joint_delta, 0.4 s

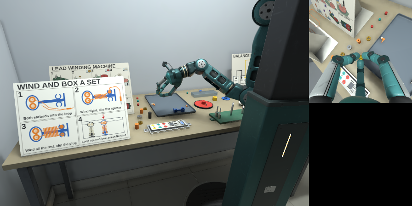R joints -56 -7 129 39 -57 120, 259 381 140, 30 57 -77, 32 -82 -48, 8, tips 0 -11 152, 11 6 152, -12 7 152. Torso joints 686. Base. Camera -623 534 468, 91 -13 -40, -13 -99 1

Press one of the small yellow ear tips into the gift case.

R421532452538431450492t500502499i497499499m502499499 B500500500
